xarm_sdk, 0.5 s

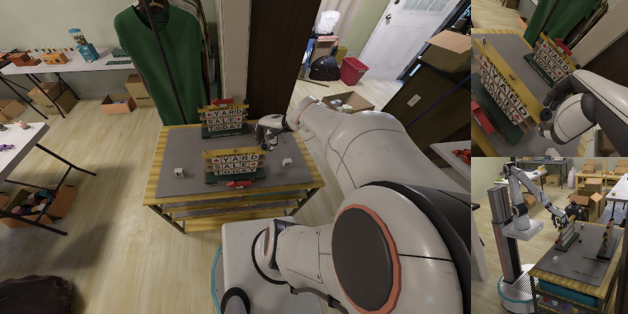R 477 -38 254, 0 -1 -100, 94 34 0, 40, tips 21 36 177, 34 97 178, 9 97 178, -14 57 94, -30 55 85. Base. Head -6 53. Camera 14 148 798, 60 -6 -80, -11 -99 0
arm.set_servo_cartesian([476.8, -38.3, 254.0, -179.8, 0.3, 109.8])
arm.set_gripper_position(249)
arm.move_thumb(21.4, 35.6, 176.8)
arm.move_index(33.5, 96.5, 177.7)
arm.move_middle(9.1, 97.3, 178.1)
arm.move_ring(-13.9, 57.0, 93.8)
arm.move_little(-30.2, 55.2, 84.9)
base.move(0.0, 0.0, 0.0)
head.move(-6.2, 53.0)

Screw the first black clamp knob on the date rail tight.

arm.set_servo_cartesian([477.6, -37.8, 252.8, -179.7, 0.1, 148.3])
arm.move_thumb(21.8, 35.3, 176.8)
arm.move_ring(-13.9, 57.1, 93.6)
arm.move_little(-29.6, 55.2, 84.2)
base.move(-0.1, -0.1, 0.0)
